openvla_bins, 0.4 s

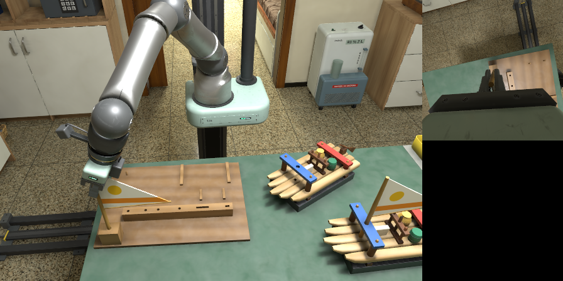R -270 114 764, -36 70 61, 7 -64 77, 8. Camera 780, -3 -77 -64

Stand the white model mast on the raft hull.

140 99 110 130 127 126 0
